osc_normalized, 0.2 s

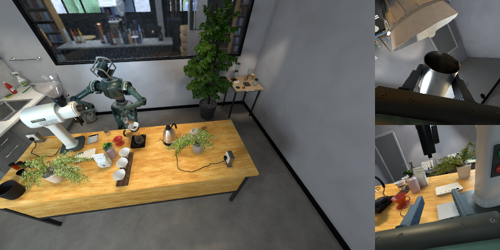R 490 -122 210, 93 36 -9, 36 -93 1, 60. L 665 483 364, 74 68 0, -51 55 66, 57. Base. Camera 1587 1127 1274, -71 -6 -70, -8 100 0

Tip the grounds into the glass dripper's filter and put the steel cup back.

[0.000, 0.000, 0.000, 0.000, 0.000, 0.000, -0.09, 0.010, -0.030, 0.011, 0.158, 0.165, 0.000, 0.14, 0.000, 0.000, 0.000]
